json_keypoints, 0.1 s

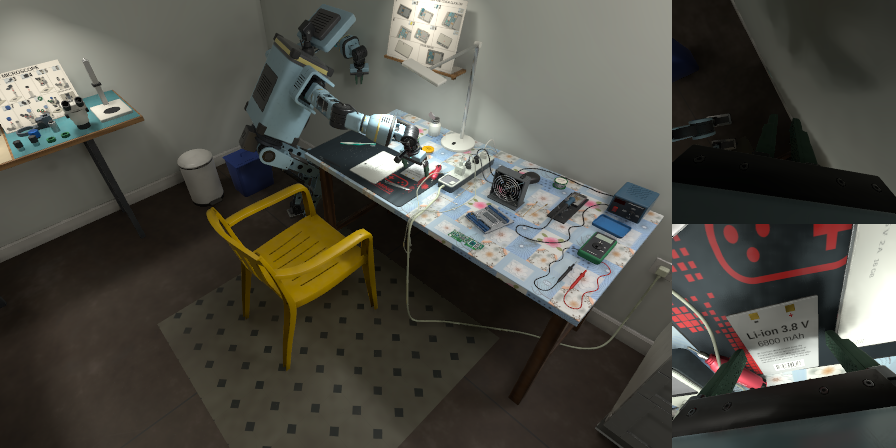R 376 -765 22, 29 11 -95, -37 93 -1, 110. L 503 133 101, 11 33 -94, 93 -36 -1, 18. Base. Camera -475 -2028 1035, 24 71 -66, 92 -38 -6
{"right": {"points": [341.7, -778.4, 136.2, 400.5, -825.4, 22.4, 352.0, -704.9, 21.7]}, "left": {"points": [489.6, 93.4, 213.3, 520.9, 126.4, 100.6, 485.1, 140.0, 101.1]}, "base": [0.0, 0.0, 0.000]}

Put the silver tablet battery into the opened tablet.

{"right": {"points": [341.8, -778.4, 131.2, 400.5, -825.5, 17.3, 352.0, -704.9, 16.7]}, "base": [-0.2, -0.1, 0.000]}
